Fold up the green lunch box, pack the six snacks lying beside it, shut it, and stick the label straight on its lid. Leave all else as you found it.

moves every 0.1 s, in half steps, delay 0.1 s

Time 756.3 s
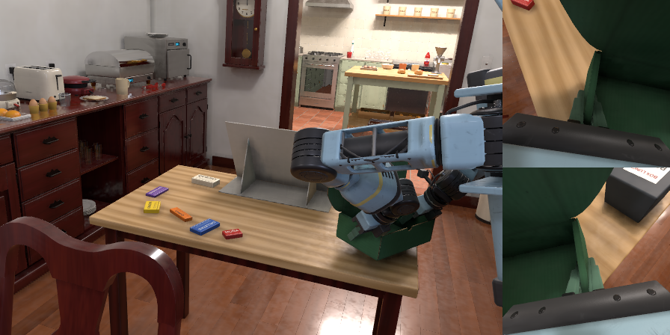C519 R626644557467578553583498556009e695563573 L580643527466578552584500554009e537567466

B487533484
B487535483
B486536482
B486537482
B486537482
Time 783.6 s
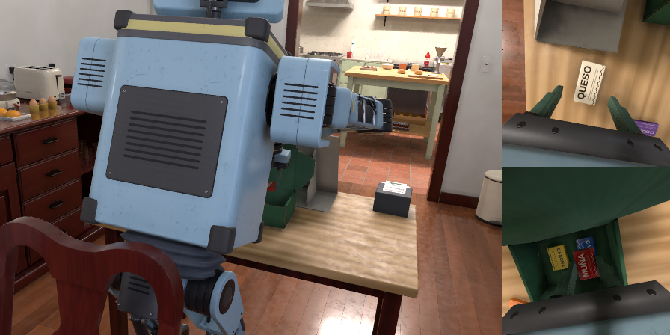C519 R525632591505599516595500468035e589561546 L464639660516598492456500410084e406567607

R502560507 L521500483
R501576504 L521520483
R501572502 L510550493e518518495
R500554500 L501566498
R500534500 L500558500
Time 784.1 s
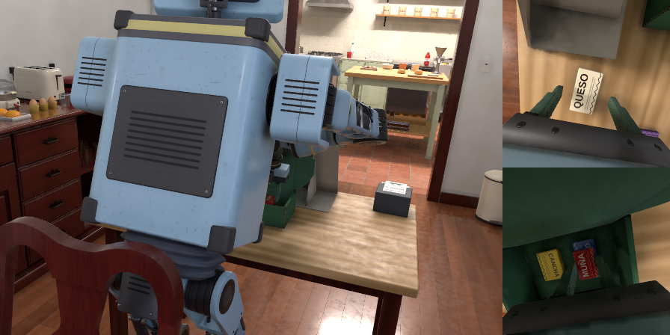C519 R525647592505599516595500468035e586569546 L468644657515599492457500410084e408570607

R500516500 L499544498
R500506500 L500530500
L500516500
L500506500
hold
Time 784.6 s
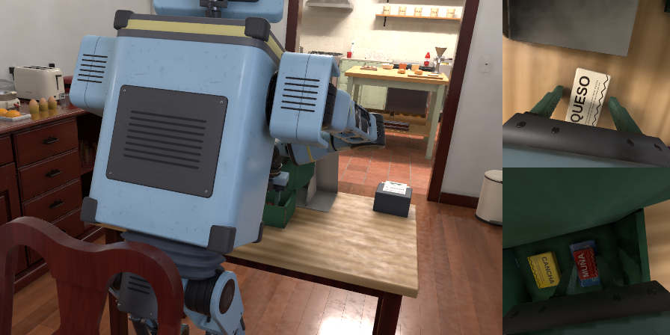C519 R525652592505598517595500469035e585572545 L468655657516598492456500410084e412575605

hold
R500500500500500500514 L500500500500500500464
hold
hold
hold
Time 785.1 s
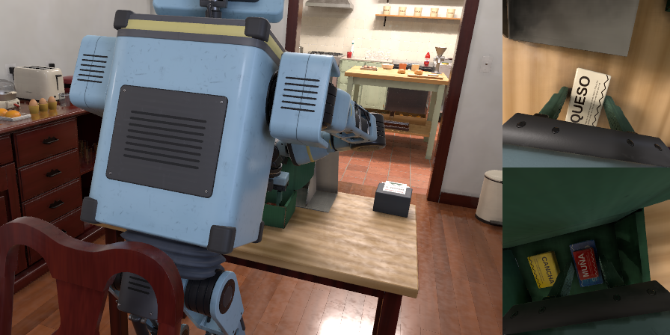C519 R525652592505598517595500469049e585572545 L468655657516598492457500410060e412575605

hold
R500482500 L500488500
R500452500e509470507 L500472500
R500424500e512454508 L501448502500500500504
R500406500e515448504 L500430500
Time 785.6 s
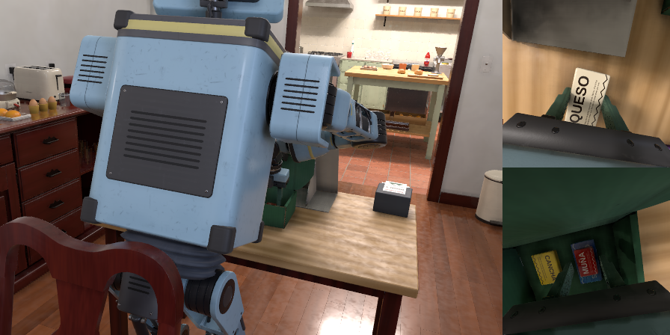C519 R525647592505598517595500469049e586569546 L468653657516598492457500410055e411574606

R500426500 L500440500
R500468500 L500474500
hold
hold
R500500500 L500498500
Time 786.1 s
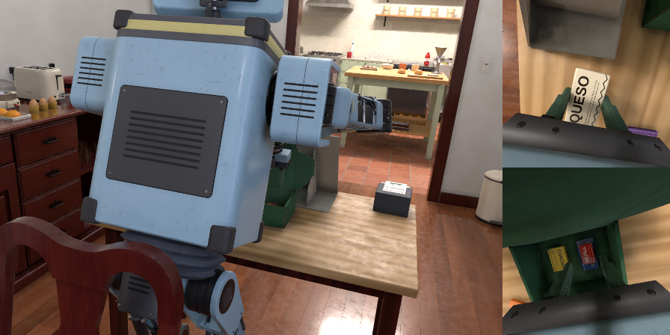C519 R525632592505599516595500468049e589561546 L468642657515599492457500410055e407569607

hold
hold
R504500499 L498494499500498500500
R532492490 L497470489500488500500
R563482482 L497446472501478502500
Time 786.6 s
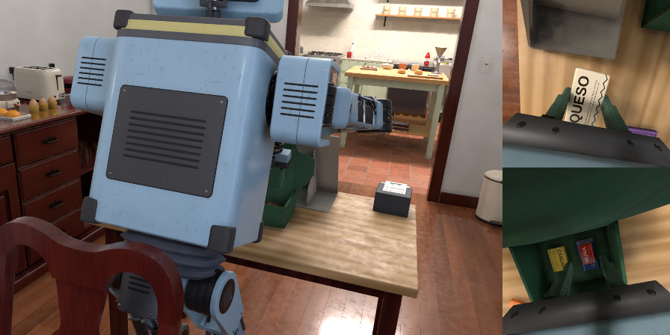C519 R526632592505599516595500468049e589561546 L468641657515598492457500410055e407568607

R585476478 L493452438501470504500e437470495
R594476475 L488472409499466504500e429478488
R603472473 L484488394499462504500e428490482
R610470471 L483496383497460503500e436498478
R614468470 L481500374497458503500e442502477
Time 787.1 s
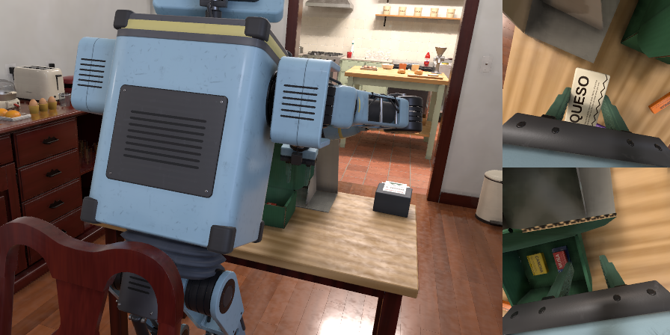C519 R549626586505599517595501469049e605555529 L465632638514599498485500401055e390563604

R614470470e543470408 L482500372499458504500e452506478
R606474472e532474417 L484502373499458504500e464510480
R589474479501500498500 L487500376499458502500e478514483
R558486485 L498502375499456502500e498524491
R523494494 L516500376499456502500e527536501
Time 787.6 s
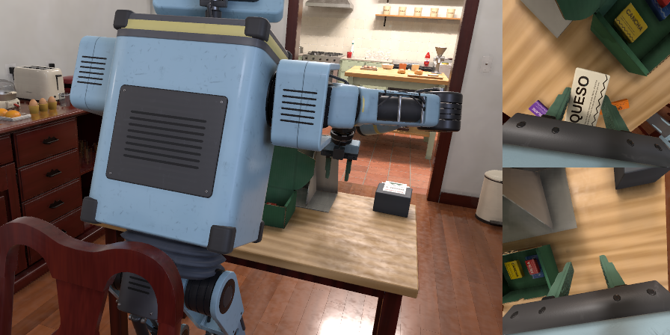C519 R579618579505598517595501469049e616548505 L461631603512599503525500403055e378564598

L536500381500458500500e559548511
L550502387502458501500e591562515
L573500410502456501500e619566513
L595498444502456499500e633556506
L601500497501458498500
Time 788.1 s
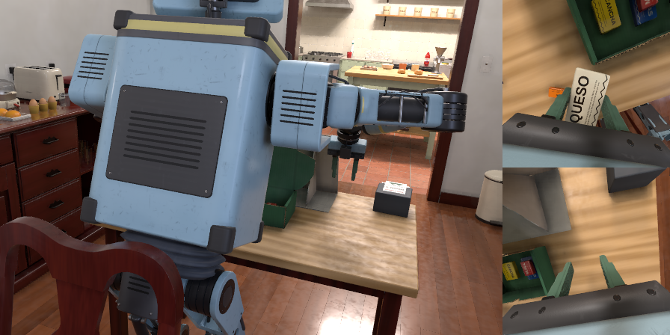C519 R581617578505598517595500469049e617547503 L472632573509599509562501422055e397579601

L594502551501458498500
L586500587503456497500
R500500500 L579500597505456495500
L570500592505462495500e547488503
L559500579504468495500e541486503
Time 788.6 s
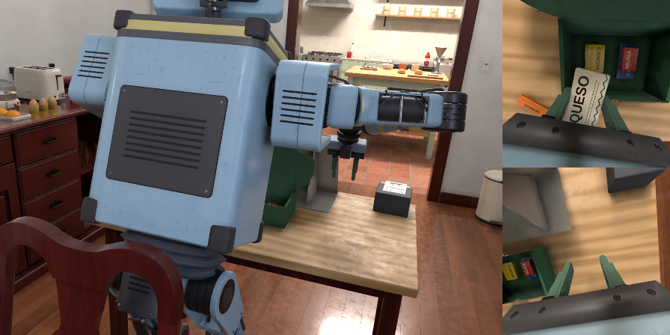C519 R581617578506598517595500469049e617547503 L497632586506599514589501453055e420583601

L537498552503478497500
L514500523
hold
hold
hold
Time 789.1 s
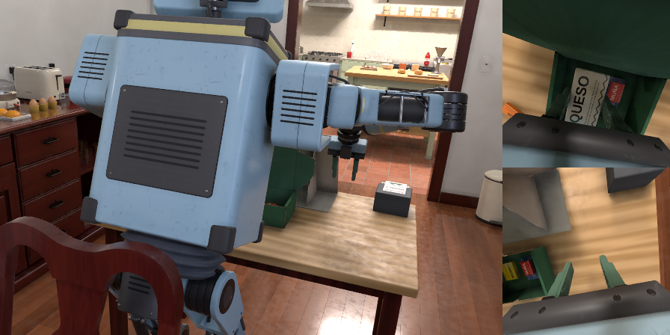C519 R582617578505598517595500469049e617547503 L506632597505598517595500469055e427581602

L499500502
hold
L499500502
L499500502
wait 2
L499536502
L501570504
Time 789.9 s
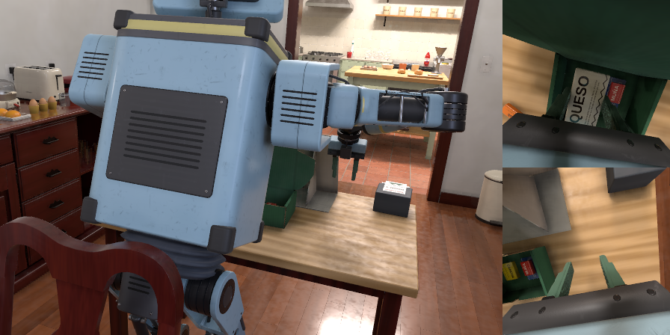C519 R582617578505598517595500469049e617547503 L506633598506598517595500468055e427581602

L499576502
L500564500
L501544498
L500524500
L498512499
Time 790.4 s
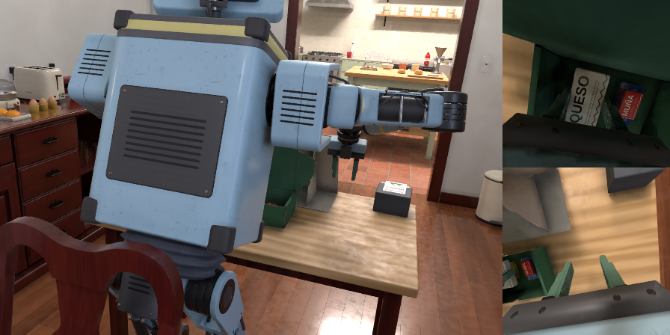C519 R582617578505598517595500469049e617547503 L506649598505598517595500468055e426589597

hold
hold
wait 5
L500498500500500500515
L501498498500500500514
hold
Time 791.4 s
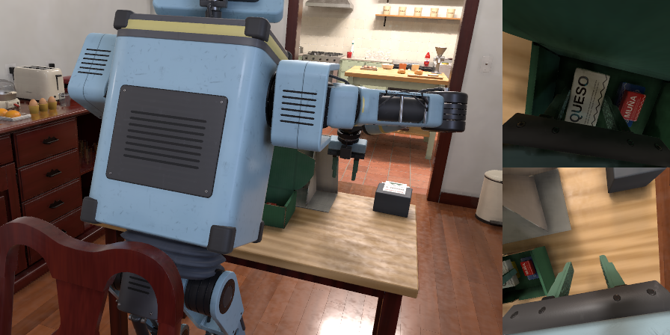C519 R582617578505598517595500469049e617547503 L506650598505598517595500468066e426589597

L500502500
L500486500
L502456501e500478515
L501428502e502466521
L500412500e502462521
